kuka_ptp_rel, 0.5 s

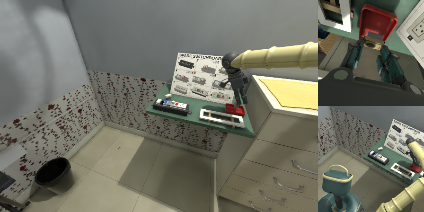R joints 134 41 39 91 104 96 -39, 767 -439 91, -15 -46 -87, 95 -31 0, 43. Torso joints 448. Camera 138 3 464, 82 4 -57, 4 -100 0

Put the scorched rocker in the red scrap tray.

PTP_REL {A1 -1.41, A2 0.60, A3 -0.71, A4 1.44, A5 -1.06, A6 -2.01, A7 1.48}
GRIP(33.3)
